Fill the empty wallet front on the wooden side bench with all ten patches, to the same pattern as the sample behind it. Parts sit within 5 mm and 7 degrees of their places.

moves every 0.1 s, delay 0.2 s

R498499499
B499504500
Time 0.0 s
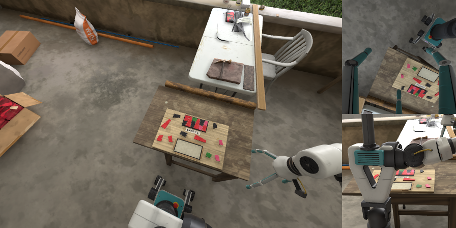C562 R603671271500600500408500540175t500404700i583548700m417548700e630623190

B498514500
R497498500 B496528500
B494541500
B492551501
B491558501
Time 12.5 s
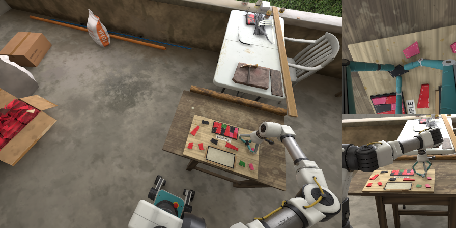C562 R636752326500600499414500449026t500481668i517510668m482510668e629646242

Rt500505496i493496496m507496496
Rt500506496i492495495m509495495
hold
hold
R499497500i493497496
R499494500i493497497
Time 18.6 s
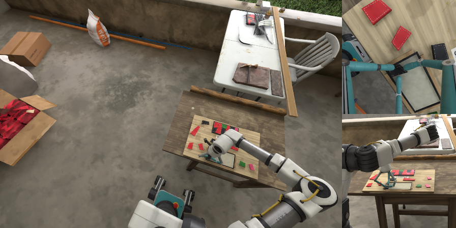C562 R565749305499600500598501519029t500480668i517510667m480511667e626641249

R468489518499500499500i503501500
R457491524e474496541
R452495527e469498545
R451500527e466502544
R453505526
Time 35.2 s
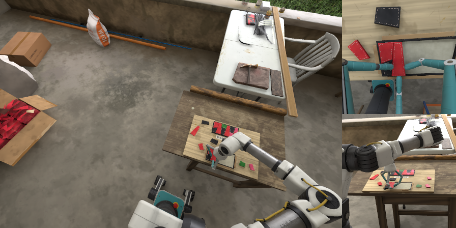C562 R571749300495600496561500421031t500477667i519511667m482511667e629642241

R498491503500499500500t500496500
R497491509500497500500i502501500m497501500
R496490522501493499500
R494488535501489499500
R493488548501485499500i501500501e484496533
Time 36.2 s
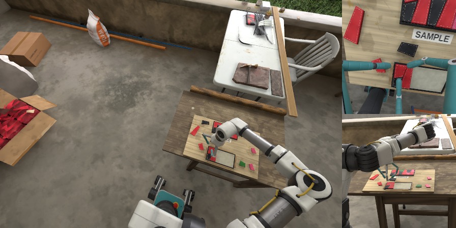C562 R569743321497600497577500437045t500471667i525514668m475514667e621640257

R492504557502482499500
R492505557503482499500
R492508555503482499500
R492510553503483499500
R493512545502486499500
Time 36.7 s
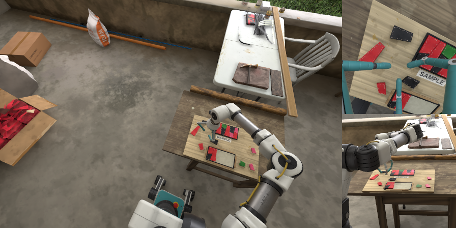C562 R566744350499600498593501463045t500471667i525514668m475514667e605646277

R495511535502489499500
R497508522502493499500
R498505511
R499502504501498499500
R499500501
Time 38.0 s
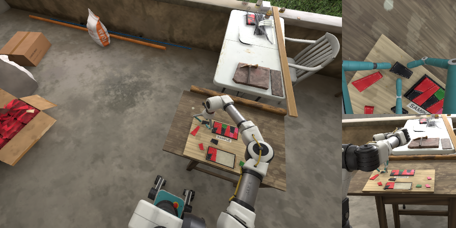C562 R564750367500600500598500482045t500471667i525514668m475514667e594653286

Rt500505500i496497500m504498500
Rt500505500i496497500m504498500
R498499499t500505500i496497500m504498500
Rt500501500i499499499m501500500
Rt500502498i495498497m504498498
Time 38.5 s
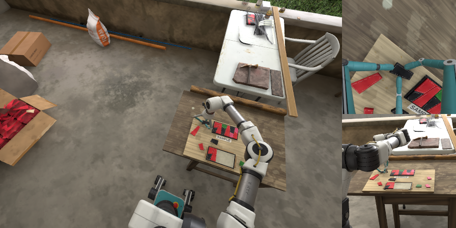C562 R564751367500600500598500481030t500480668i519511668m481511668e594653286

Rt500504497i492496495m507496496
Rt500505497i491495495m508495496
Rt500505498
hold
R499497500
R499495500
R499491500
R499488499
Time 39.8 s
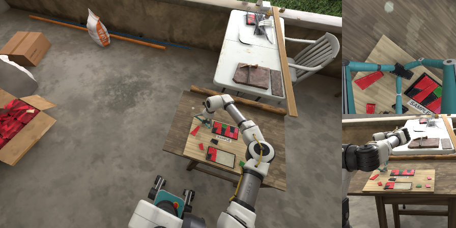C562 R564748367500600500598500481029t500482666i519510668m481511667e594652286

R502494490500507500500
R506490477500517500500e520488487
R509487464500527500500
R512486453500536500500
R513487447500541500500
R514490444499543500500
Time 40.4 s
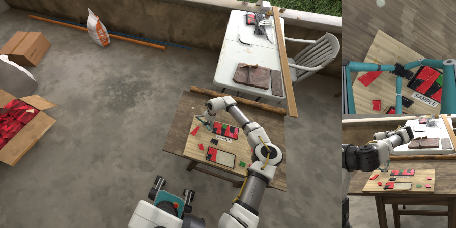C562 R566745360500600500593500464029t500482666i519510668m481511667e600647281

R514493444499544501500
R514497444499544501500e530489462
R514499444499544500500
R514501444499544500500
R514504444499544500500
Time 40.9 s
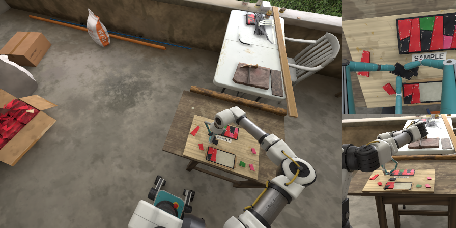C562 R572741337500600501553501415029t500482666i519510668m481510667e616640264

R514507446499543501500
R513509448498541501500i491496496m509497496
R511510456499535500500
R508510466499527500500e510502475
R505508478499518500500e506502484
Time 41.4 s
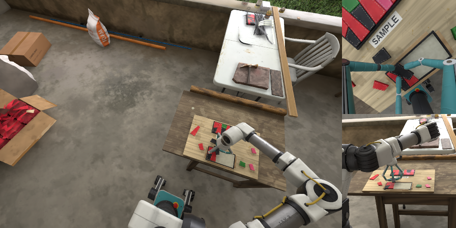C562 R578744313499600501489501401028t500482666i519510668m481510667e627638245

R502504488499510500500
R500502494
hold
hold
hold
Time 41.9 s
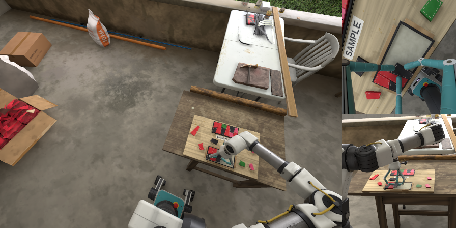C562 R581748303499600500462500407028t500482666i519510668m481511667e630639238

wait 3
R499500500500500499500
R499502501
R499503501499501499500t500504498i490497495
R499502500
R498502500
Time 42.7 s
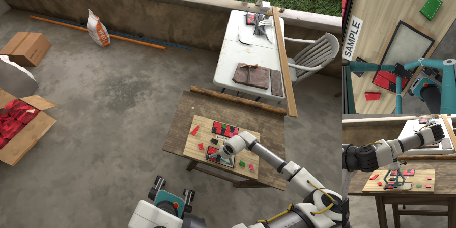C562 R581749303500600499462499407028t500482666i519510668m481511667e630639239

hold
R498501500
hold
hold
hold
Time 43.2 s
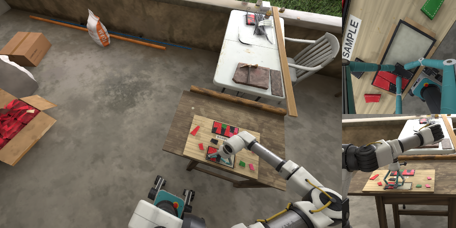C562 R581750303500600499462499408028t500482666i519510668m481511667e629640240

R498498499t500503499i492498497m507498497
Rt500501499i497499499m502499499
Rt500499500i501500500m499500500
R499497500t500498500i501501500m499501500
R499495500t500497500i502501500m498501500
R500492500501499500500t500493501i505503500m495503500
R501491499501497500500t500492501i505503500m495503500
R505492497500493500500t500493501
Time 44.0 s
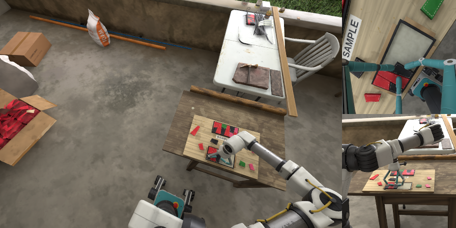C562 R581749303500600499462499408031t500480666i520511668m480512667e629639240

R514491495500483500500m499501500
R523490492500473500500
R531490489500463500500
R535492487500458500500e509500466
R537496487500456500500e508502467
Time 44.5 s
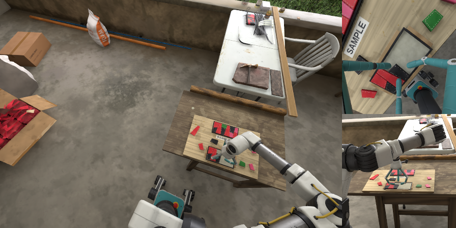C562 R585746302500600500479500402045t500471667i525514668m475514668e631639234

R537498487500455500500e507503467
R537501487500455500500e506506469
R538503487500455500500e504506473
R536506487500457500500
R535508489500459500500
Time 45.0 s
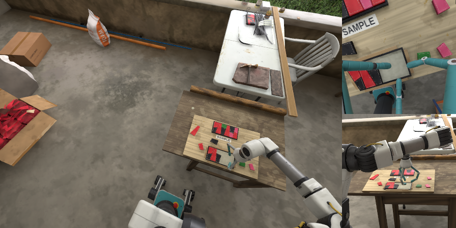C562 R601744297500600500544500410045t500471667i525514668m475515668e634639220

R528509490501465500500
R522509492501472499500
R514507495500482499500
R508504497500490499500
R502502499500496500500
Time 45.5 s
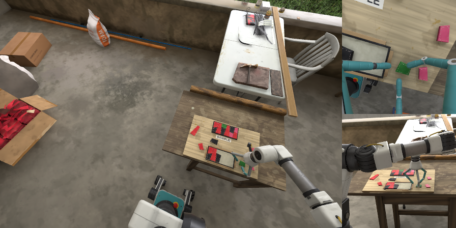C562 R616749292500600501588501452045t500471667i525514668m475515668e635643210

hold
hold
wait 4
R499501499t500504501i495498500m504497500
R499504499500499499500
R499504499t500505500i495498499m504498500
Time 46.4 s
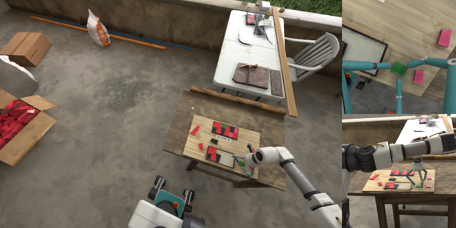C562 R618750291500600500590500457045t500471667i525514668m475514668e635643210

R499502500t500505500i495497500m505498500
R499499500500500500500t500505500m505498500
Rt500505500i496497500m504497500
R499499500t500501499i498499499m502499499
Rt500503497i494497496m505497496
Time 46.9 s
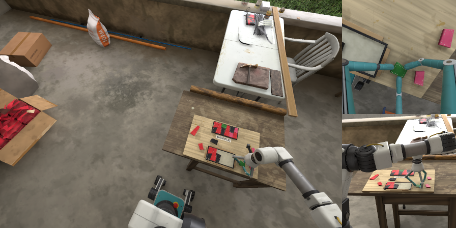C562 R618751291500600500591500458030t500480668i519511669m480511668e635644211

Rt500505496i492496495m509496495
Rt500506497i491496495
Rm509496496
hold
R499497499
R499494499
R499490500
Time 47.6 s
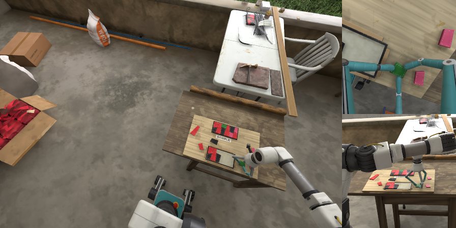C562 R618751291500600500591500458029t500481666i519510668m480511667e635644211

R499488500
R498490499
hold
hold
hold
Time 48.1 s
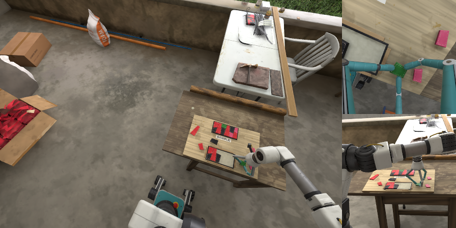C562 R618748291500600500591500458029t500481666i519510668m480511667e635643210

R498497501500503500500
R496496502500509500500
R491493505500521500500e499496508
R486492507500533500500e499494511
R482490509500543500500
R480492510500548500500
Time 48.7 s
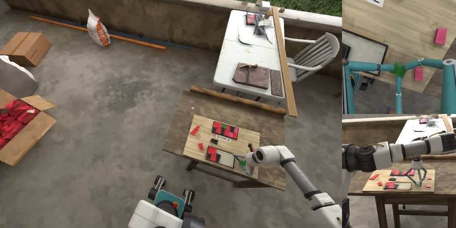C562 R617747292500600500585500448029t500481666i519510668m480511667e635643211

R479492511500551500500
R478494511500553500500e497496520
R478495511499553500500
R479496511500553500500
R479497511500553500500
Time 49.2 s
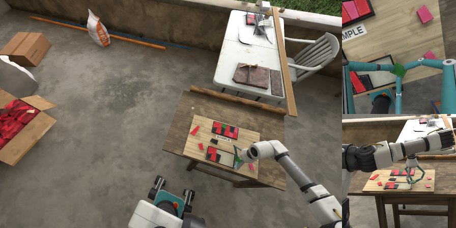C562 R609744297500600500530500405029t500481666i519510668m480511667e635640217

R479498511500553500500e496497520
R479498511500553500500
R479499511500553500500
R479501511500553500500
R479502511500553500500e495499520
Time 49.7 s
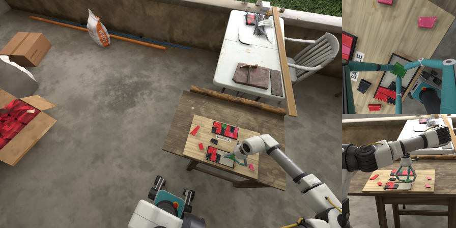C562 R600743302500600500451500413029t500481666i519510668m480510667e633638226

R479503512500553500500
R479503511500553499500
R479504510500552500500
R480505510500549500500e493501520
R483506509500542500500
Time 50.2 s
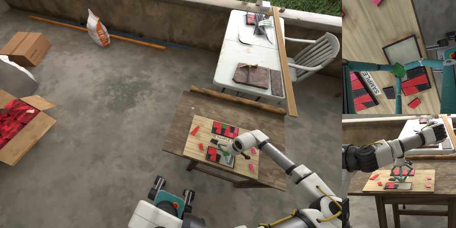C562 R590745307500600500401500484029t500481666i519510668m480510667e630637237

R486506507500533500500
R491504503500521500500
R495502501501512500500
hold
R498500500
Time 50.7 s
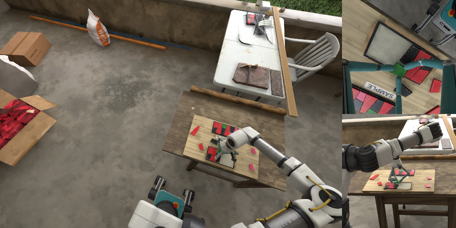C562 R585747310500600500406500535029t500481666i519510668m480510667e628637242

R499499500500500500500
R499499500
hold
hold
hold
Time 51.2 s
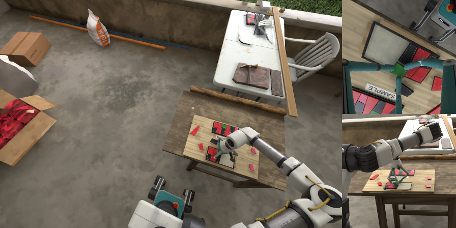C562 R584748311500600500408500539029t500481666i519510668m480510667e628638242

R498500499
R498502499
R498503499
R499503499
R498502498
R497501497
R497500497
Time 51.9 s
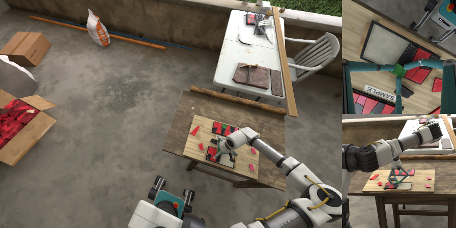C562 R584749310500600500408500538029t500481666i519510668m480510667e628638243

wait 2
R499499499
hold
Rt500503499i493497497m507497497
Rt500501500i498499499m502499499
R499498500t500499500i501500500m499500500
Ri501501500m499501500
